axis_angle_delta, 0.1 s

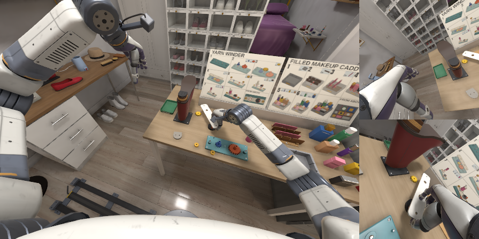R 597 -173 67, 5 -1 -100, 95 30 4, 34, tips 15 13 124, 15 80 125, 6 45 63, -10 42 56, -22 41 51. L 565 191 385, 0 0 -100, -100 0 0, 96, tips 15 12 123, 21 -106 124, 4 -106 125, -13 -107 122, -28 -104 102. Base. Camera 128 6 611, 67 5 -74, 7 -100 0

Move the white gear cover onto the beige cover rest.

right position: 1.8 -4.7 -0.4; rotation: 0.00 -0.04 1.00 13.5; gripper: 1.9; thumb: 0.0 1.7 -0.3; index: 0.2 -1.8 -0.2; middle: 0.0 0.0 0.0; ring: 0.0 0.0 0.0; little: 0.0 0.0 0.0
left position: 0.0 0.0 0.0
base: 0.0 0.0 0.0
